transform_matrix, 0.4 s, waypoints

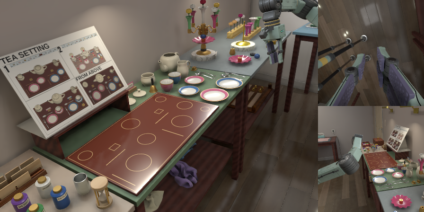R 501 245 183, -27 5 -96, 95 -17 -28, 21. Base. Camera 35 1426 643, 64 -59 -49, -71 -70 -9
matrix: 0.173 0.947 -0.272 0.501 0.985 -0.166 0.047 0.245 -0.001 -0.276 -0.961 0.183; gripper: 0.021
base: 0.000 0.000 0.000

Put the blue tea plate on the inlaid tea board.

matrix: 0.586 0.744 -0.320 0.532 0.810 -0.536 0.237 0.231 0.005 -0.399 -0.917 0.160
